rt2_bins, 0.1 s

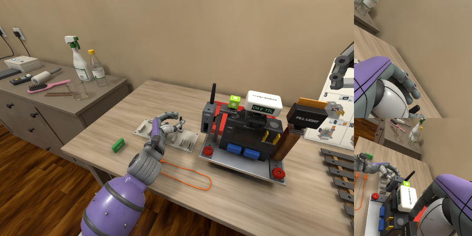R 389 -277 329, 1 1 -100, 77 64 1, 22, tips 15 21 124, 15 72 125, 6 43 74, -10 40 66. L 608 -5 81, 61 -79 -10, -79 -61 -1, 24, tips 15 -28 125, 24 -67 125, 7 -66 126, -10 -40 66. Base. Head 0 40. Camera 189 0 438, 77 0 -64, 0 -100 0

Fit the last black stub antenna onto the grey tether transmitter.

0 128 128 128 128 128 128 197 128 128 128 128 128 128 128 128 128 128 128 128 130 127 126 128 128 128 192 128 128 128 128 128 128 128 128 128 128 128 128 128 128 128 128 128
